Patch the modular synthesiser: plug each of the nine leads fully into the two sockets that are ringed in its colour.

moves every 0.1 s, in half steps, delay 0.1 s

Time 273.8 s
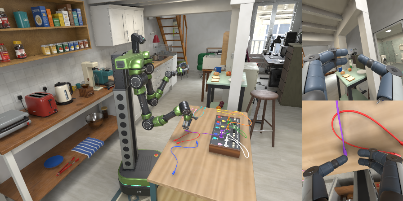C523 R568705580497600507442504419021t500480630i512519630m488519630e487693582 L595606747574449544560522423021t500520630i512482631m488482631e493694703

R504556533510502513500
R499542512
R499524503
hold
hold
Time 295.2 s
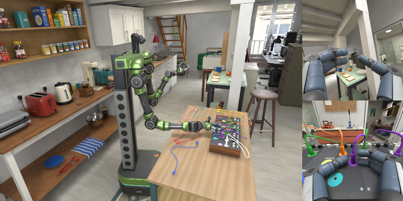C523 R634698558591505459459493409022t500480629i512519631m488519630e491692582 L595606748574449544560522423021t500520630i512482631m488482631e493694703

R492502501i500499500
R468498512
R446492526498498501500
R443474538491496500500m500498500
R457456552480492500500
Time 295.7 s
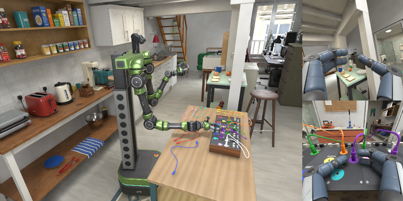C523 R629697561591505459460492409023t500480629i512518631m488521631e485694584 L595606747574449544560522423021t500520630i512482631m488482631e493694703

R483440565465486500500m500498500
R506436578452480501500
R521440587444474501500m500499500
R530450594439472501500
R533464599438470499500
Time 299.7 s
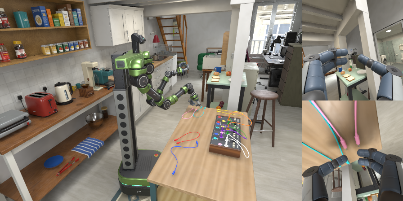C523 R606706688515596524430493571021t500480629i512518631m488519631e520669630 L594606748574449544560522423021t500520630i512482631m488482631e493694703

R471530504469484503500
R481538502481490502500
R490532498
hold
hold
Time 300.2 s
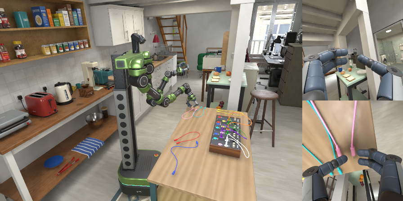C523 R601712689512599507423505564021t500480629i512518631m488519631e518667634 L595606748574449544560522423021t500520630i512482631m488482631e493694703

hold
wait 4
R496498495
hold
hold
hold
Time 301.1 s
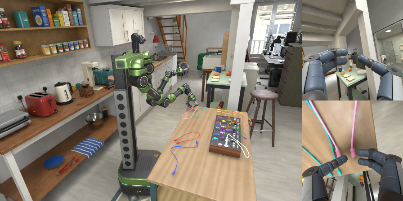C523 R601712689512599507423505564021t500480629i512518631m488519631e518668633 L594606748574449544560522423021t500520630i512482631m488482631e493694703

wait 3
R499502498
R499506498
R500510500502498499500
R499512498
R499514498502496499500
R498514496
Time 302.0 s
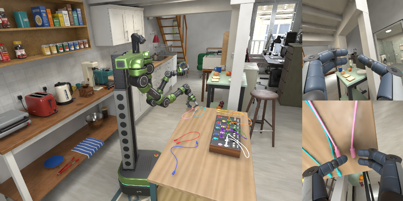C523 R602713689512599508423504563021t500480629i512518631m488519631e518668633 L594606748574449544560522423021t500520630i512482631m488482631e493694703

R498514496
R498514496500498500500
R498514496
R497514497
R497514497
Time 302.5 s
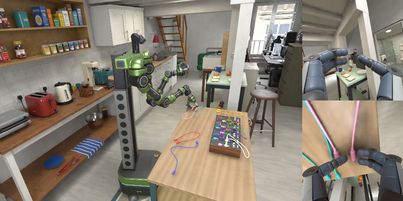C523 R602716689512599508422504562021t500480629i512518631m488519631e518668633 L594606748574449544560522423021t500520630i512482631m488482631e493694703

R497514497
R497512497
R497512497
R497500497 L497498497
Ri500501501
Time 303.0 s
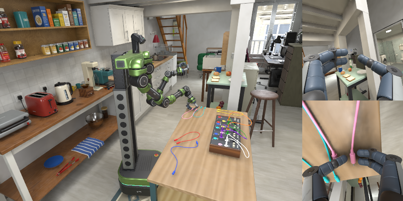C523 R602718689512599508422504562021t500480629i512517630m488519631e518668633 L594606748574449544560522423021t500520630i512482631m488482631e493694703

Ri500502501
Ri500502501
hold
hold
Ri500502501
R498502496i500502502
R498504496
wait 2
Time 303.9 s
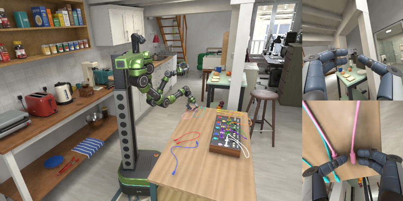C523 R602718689512599508422504562021t500480629i512519630m488519631e518668633 L594606748574449544560522423021t500520630i512482631m488482631e493694703

hold
R498504495
hold
hold
Ri500501502
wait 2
Rt500505500i500495501m500495500
Ri500495500
Rt500505500i500495500m500495500
Rt500505500i500495500m500495500
Rt500505500m500495500
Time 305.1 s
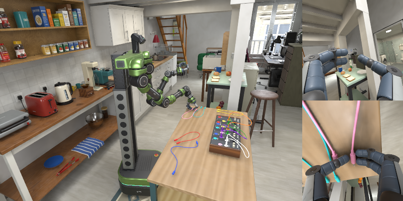C523 R602718689512599508422504562011t500485629i512514630m488514631e518668633 L594606748574449544560522423021t500520630i512482631m488482631e493694703

Rt500505500i500496501m500495500
Rt500504498i500498499m500497498
Rt500512491i500491495m500490494
Rt500520483i500485490m500484489
Rt500520483i500484490m500483489
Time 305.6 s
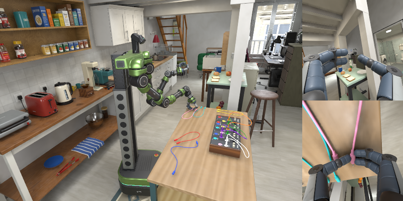C523 R602718689512599508422504562004t500490628i512511630m488511630e518668633 L594606748574449544560522423021t500520630i512482631m488482631e493694703

R497498497i500483489m500482488
R497492497t500518486
R497480497
R497470497
R497462497
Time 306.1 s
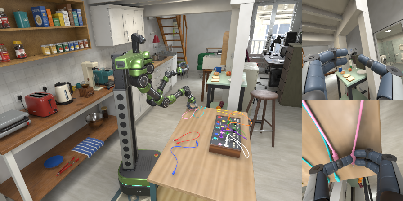C523 R602717689512599508422504562002t500492626i512511630m488511630e518668633 L594606748574449544560522423021t500520630i512482631m488482631e493694703

R497460497
R497460497
R497464497
R498472496
hold
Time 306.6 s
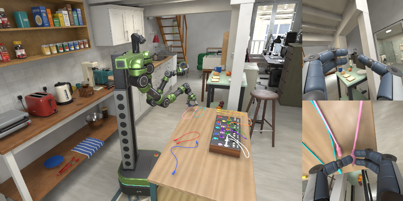C523 R602709689512599508422504562002t500492626i512511630m488511630e519668633 L594606748574449544560522423021t500520630i512482631m488482631e493694703

hold
hold
hold
R498472496
R499440492
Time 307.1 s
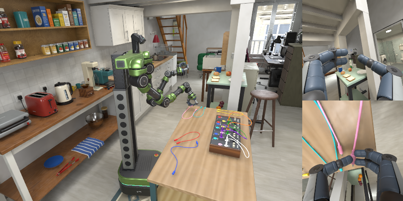C523 R602707689512599508422504562002t500492626i512511630m488511630e519667633 L594606748574449544560522423021t500520630i512482631m488482631e493694703

R501402488
R502384484502500499500
R501390482512502493500
R497408479525506487500
R495424474538512481500
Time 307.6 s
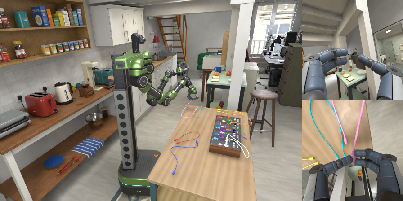C523 R603687687515598513422504563002t500492626i512511630m488511630e521666633 L594606748574449544560522423021t500520630i512482631m488482631e493694703

R495426465549516478500
R494422452558520477500
R493416440565522478500
R490414423567526479500
R487414407569528483500
